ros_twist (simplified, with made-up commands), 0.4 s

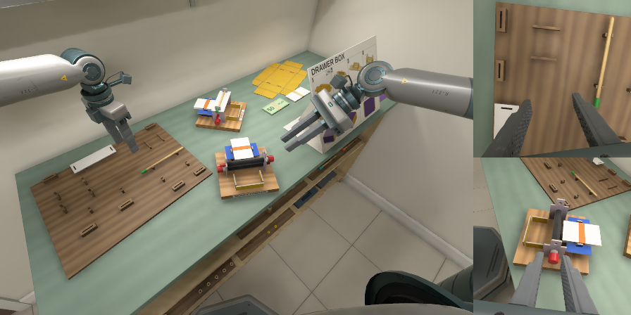R 526 -275 130, 5 71 -71, 100 -7 0, 28. L 692 211 80, 0 0 -100, -71 -71 0, 64. Base. Camera 131 -20 580, 63 -16 -76, -24 -97 0

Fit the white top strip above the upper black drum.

right_twist: {linear: {x: 0.000, y: 0.000, z: 0.000}, angular: {x: 0.00, y: 0.00, z: 0.00}}
right_gripper: {position: 0.028}
left_twist: {linear: {x: 0.037, y: 0.216, z: -0.023}, angular: {x: -0.01, y: 0.01, z: -0.41}}
left_gripper: {position: 0.064}
cmd_vel: {linear: {x: 0.000, y: 0.000}, angular: {z: 0.000}}
